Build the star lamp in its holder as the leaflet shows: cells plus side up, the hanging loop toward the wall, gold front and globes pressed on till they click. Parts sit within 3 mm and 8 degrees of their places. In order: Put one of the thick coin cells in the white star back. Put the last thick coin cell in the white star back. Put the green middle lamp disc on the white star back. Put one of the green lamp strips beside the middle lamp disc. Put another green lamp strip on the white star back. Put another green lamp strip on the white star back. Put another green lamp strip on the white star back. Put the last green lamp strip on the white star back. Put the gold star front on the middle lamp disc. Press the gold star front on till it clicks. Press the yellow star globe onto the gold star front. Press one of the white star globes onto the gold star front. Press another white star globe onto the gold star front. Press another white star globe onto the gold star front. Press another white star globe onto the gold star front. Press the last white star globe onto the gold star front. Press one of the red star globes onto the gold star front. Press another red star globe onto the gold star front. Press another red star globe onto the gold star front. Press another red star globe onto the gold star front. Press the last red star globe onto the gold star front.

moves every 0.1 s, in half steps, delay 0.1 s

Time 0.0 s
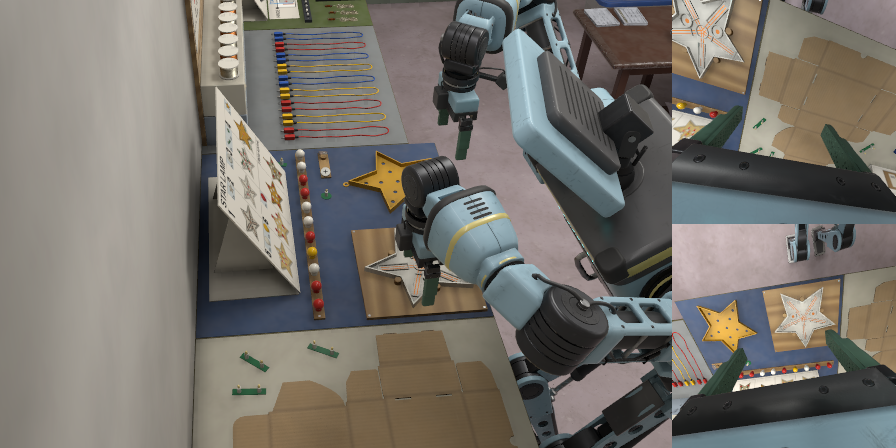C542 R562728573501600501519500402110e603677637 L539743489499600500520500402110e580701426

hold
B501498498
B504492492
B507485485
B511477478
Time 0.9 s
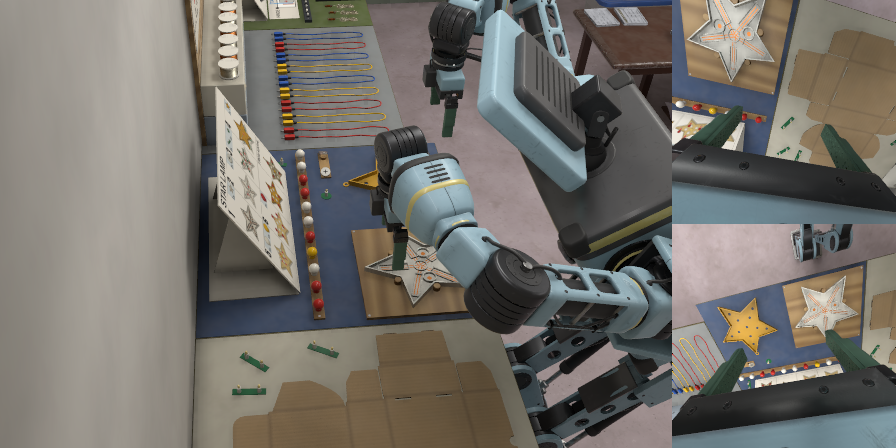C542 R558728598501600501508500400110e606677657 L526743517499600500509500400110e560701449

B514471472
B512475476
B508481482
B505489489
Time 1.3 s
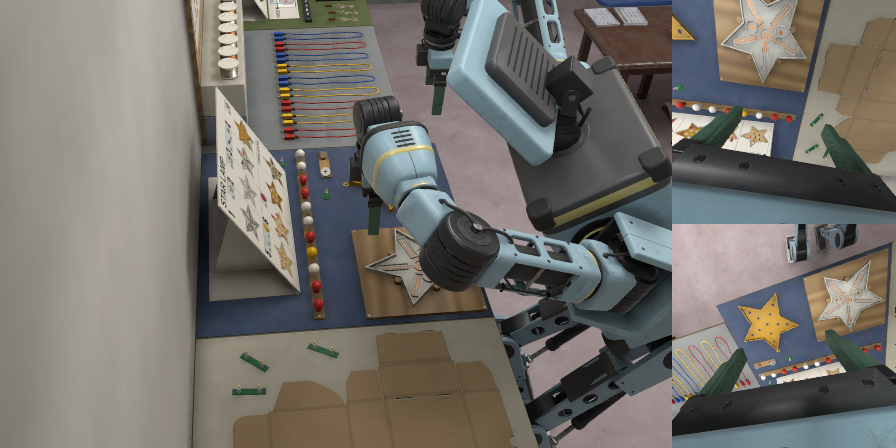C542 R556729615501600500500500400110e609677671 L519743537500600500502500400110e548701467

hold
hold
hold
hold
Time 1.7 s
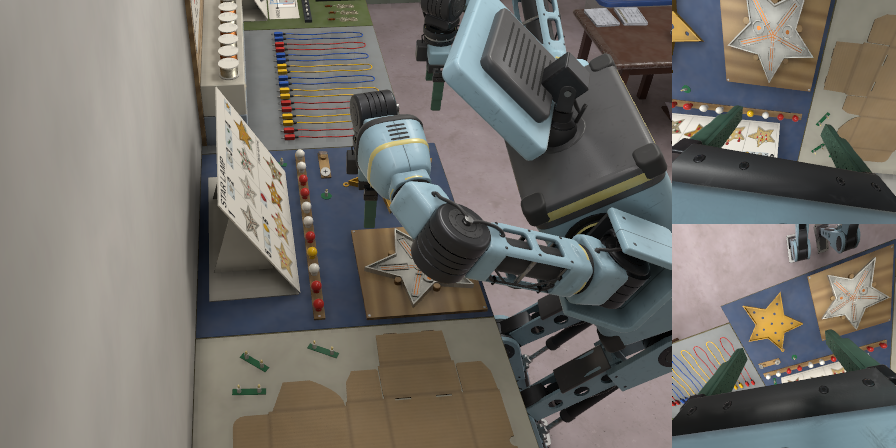C542 R557728616501600501500501400110e610677672 L519743538499600500501500400110e547701468

hold
hold
hold
L510508475
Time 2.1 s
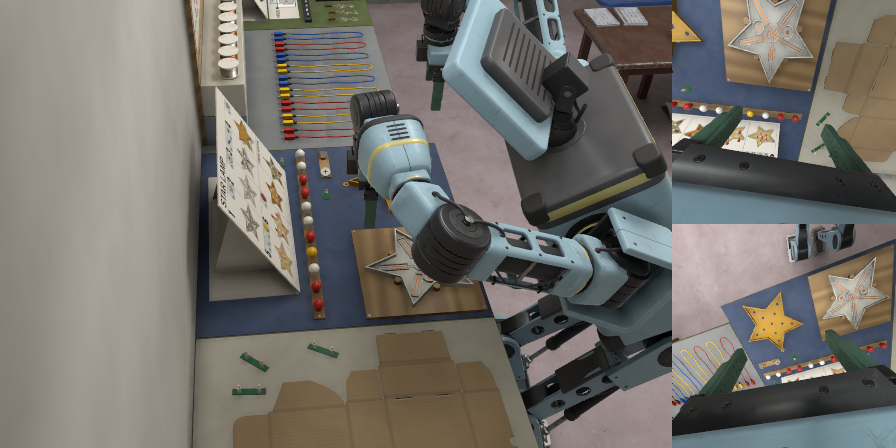C542 R556728616501600500500500400110e610677672 L519743538499600500501500400110e547701468

L521516451
L530524428
L537528414
L541530409e535518407
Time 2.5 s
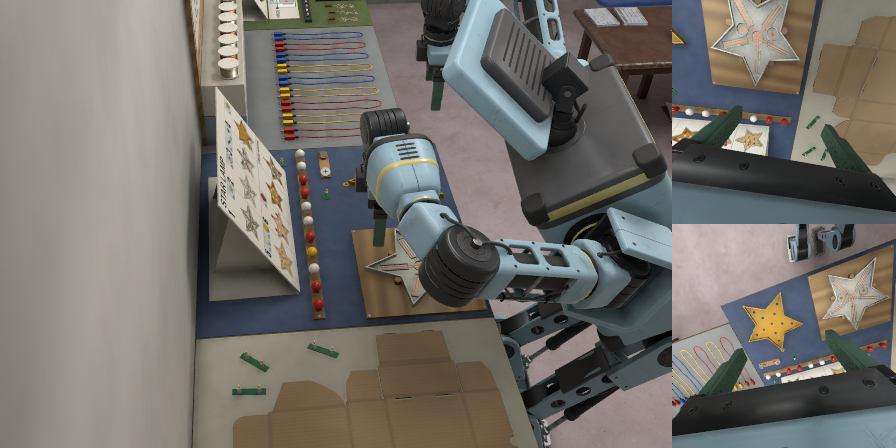C542 R556728616501600500500500400110e610677672 L525748524499600500501500400110e550704453

L542530407e542520407
L540530406e548524409
L540530406e553530413
L540532406e561530415
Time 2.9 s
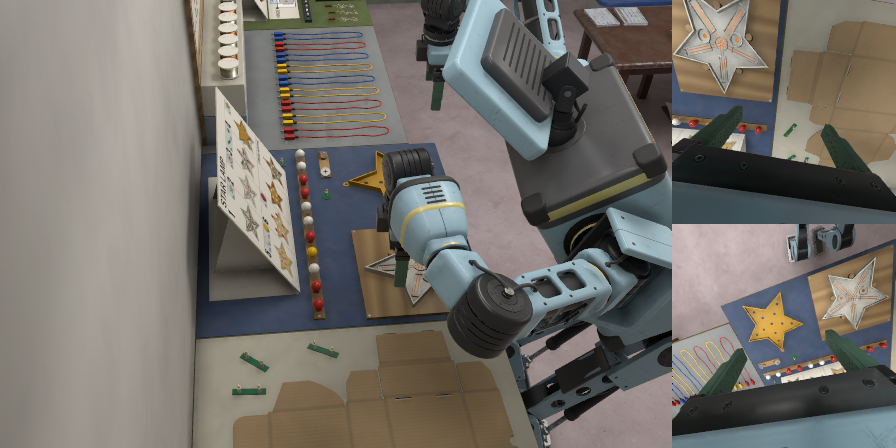C542 R556729616501600500500500400110e610677672 L534754504499600500501500400110e561710433

L540530406e567532420
L540530406e575534423
L540530406e580538429
L539530408e585540437
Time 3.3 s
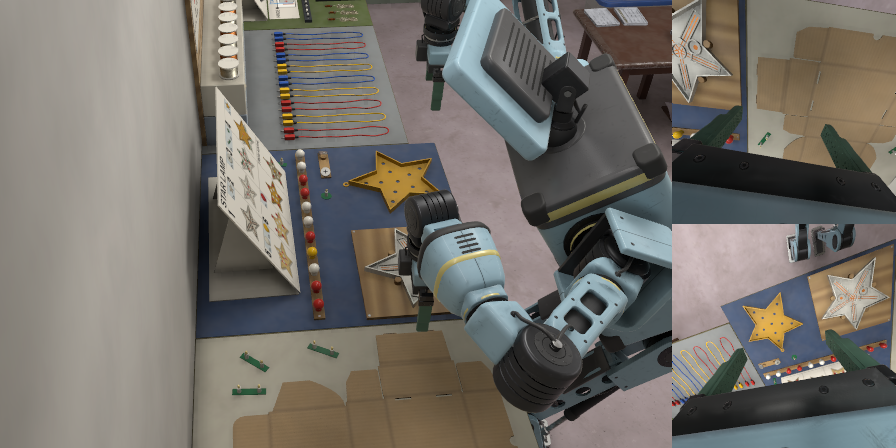C542 R556728616501600500500500400110e610677672 L544761485499600500501500400110e577717416

L538530412e590538443
L530524431
L521516451
L510508475
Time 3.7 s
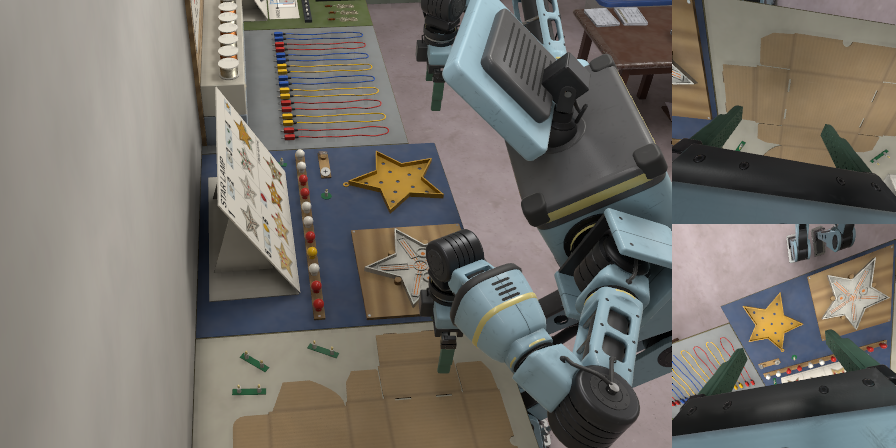C542 R557728616501600500500500400110e610677672 L551766470499600501501501400110e594724407

hold
hold
hold
hold
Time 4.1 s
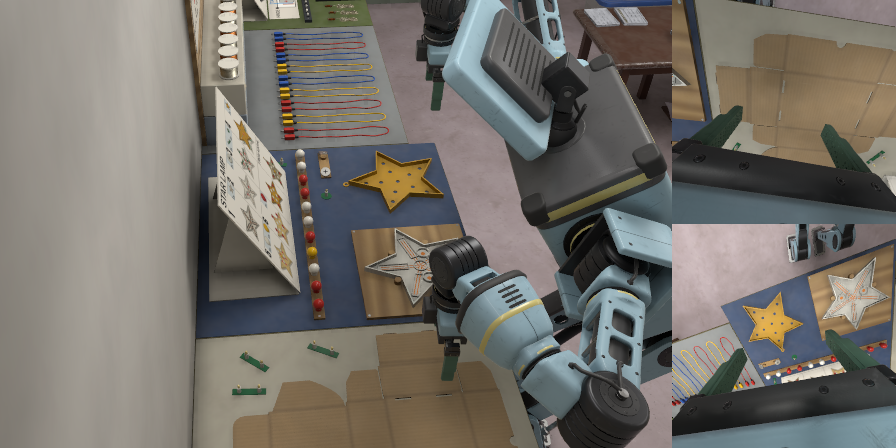C542 R556728616501600500500500400110e610677672 L551767469500600500501500400110e595725407

R499500502
R497498505499500502500
R495496511496500502500
R493494517495500504500e514506507
R490492522495500504500e519506508
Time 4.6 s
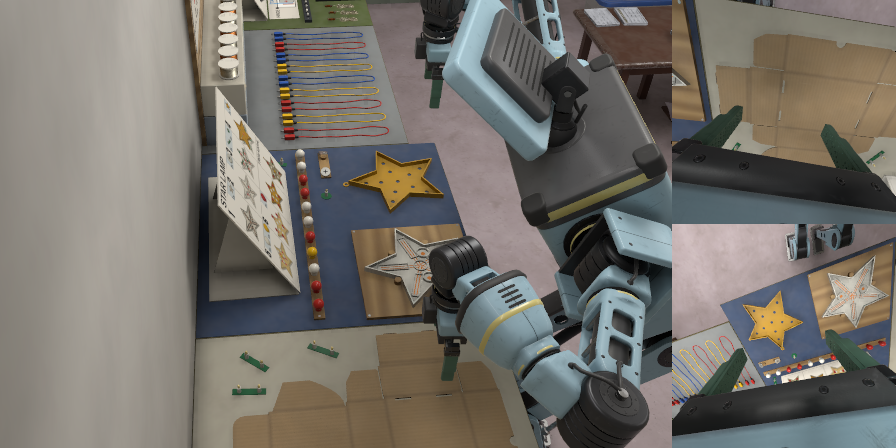C542 R555728618499600498500498400110e611678673 L551767469500600500501500400110e595724407

R488490528494500505500e521512512
R486490534491500506500e524518519
R484488540490500508500e527522521
R484490547489500509500e529526522
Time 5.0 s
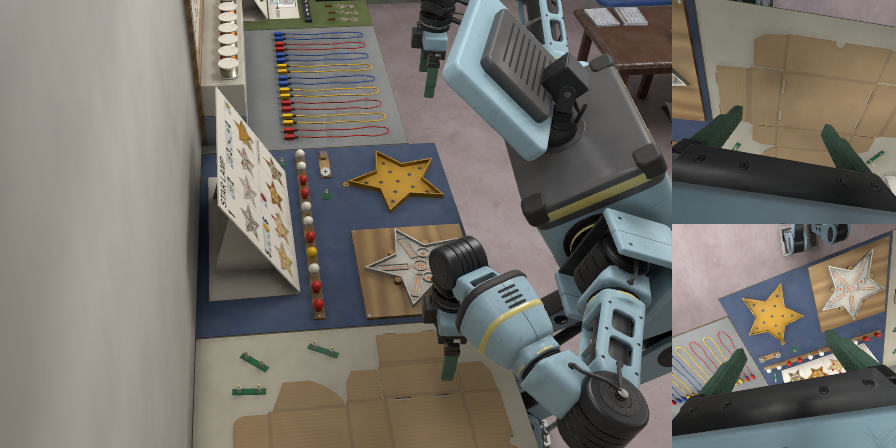C542 R552725625495600492500492400110e616681677 L551767469500600500501500400110e595725407

R483490554489498509500e529530525
R483492556486498510500e529534525
R482496561485498511500e529538525
R485502565487496513500e528544526
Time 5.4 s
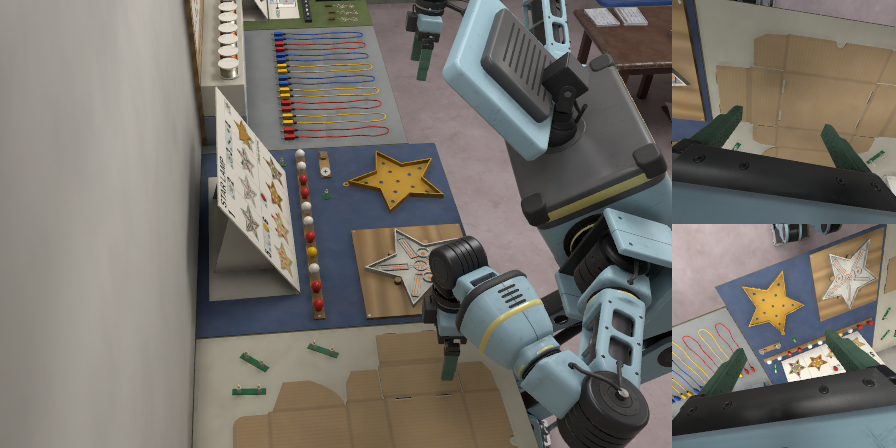C542 R548724638488597481502481402110e622689682 L551767469500600500501500400110e595725407

R485506567487494513500e523548526
R482512568485492511500e519552525
R482520568485490514500e516556526
R482528565485490514500e510558524
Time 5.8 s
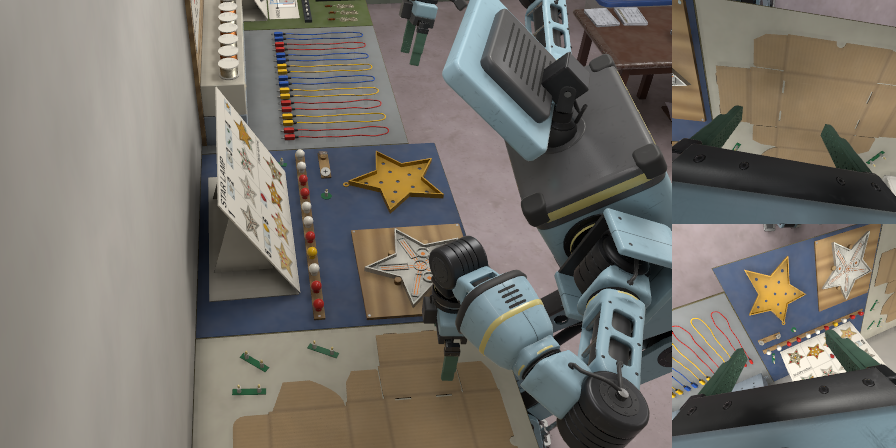C542 R545726652480593469510470405110e626701688 L551767469500600500501500400110e595725407

R480534561485488514500e504560522
R478542557488486514500e496562519
R473548550488484514500e490562518
R471554543491482513500e484564516
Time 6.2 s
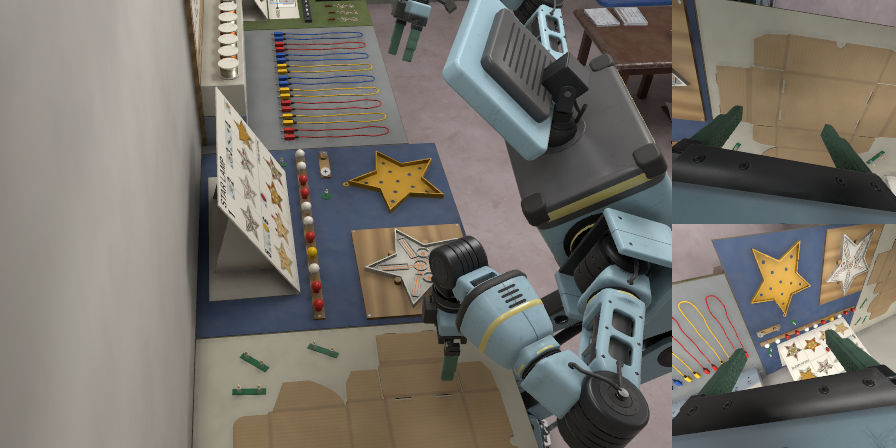C542 R540735664475586456524462411110e626714693 L551767469500600500501500400110e595725407

R467556533491480513500e477560513
R464560524494476513500e467554509
R461562514495476514500e463552508
R458562508496474512500
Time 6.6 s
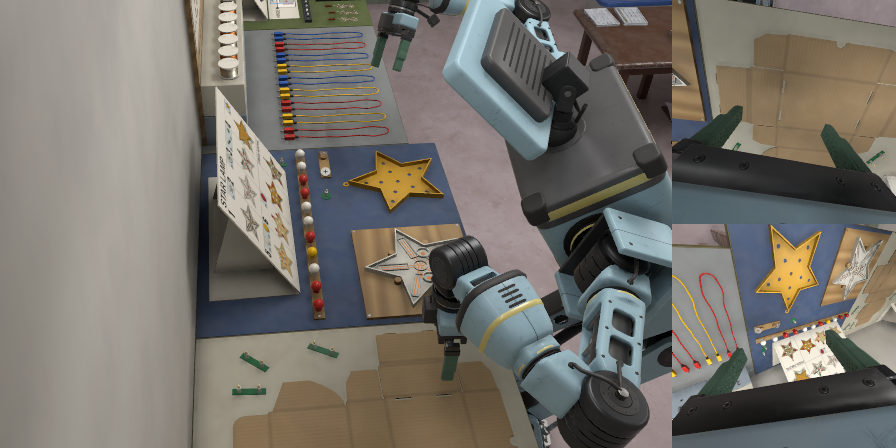C542 R532748670475581447542460419110e619727695 L551767469500600500501500400110e595725407

R455558498499472512500
R455560491502472511500e451534498 Le502500501
R453554487504472512500e450524495 Le502500501
R454548485505472513500e448518494
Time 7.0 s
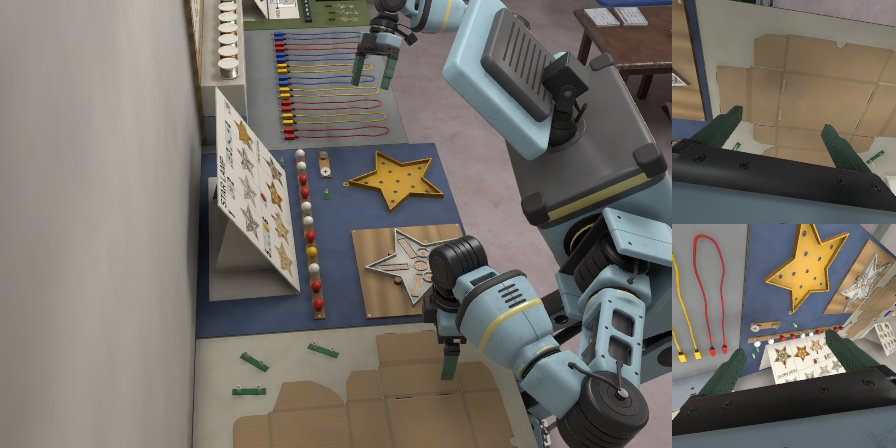C542 R522760668480579442562464430110e608734694 L551767469500600500501500400110e595724407

R456544482508470513500e450512492
R458538481509470511500e445508489
R458530481510472510500e449502486
R462528481513474509500e449494486
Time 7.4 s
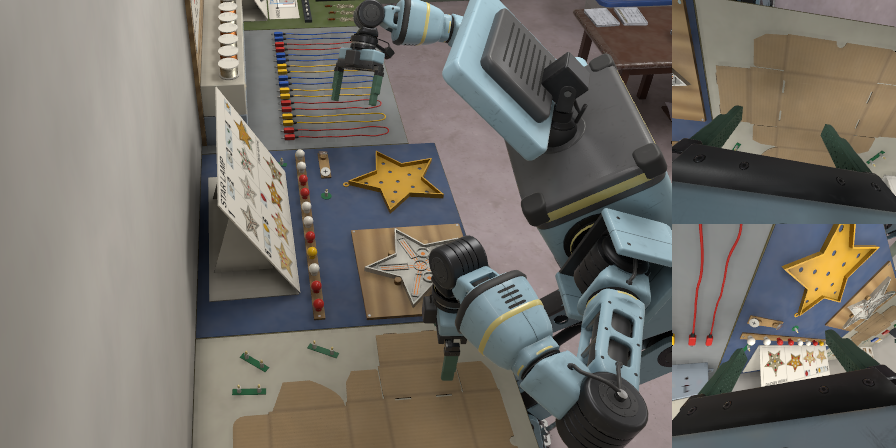C542 R513769664486581442579474444110e597736691 L551767469500600500501500400110e595725407

R465522483513474509500e454492485
R467518487513474509500e457490485
R471514490514476507500e460490484
R472510491514478507500e464486485
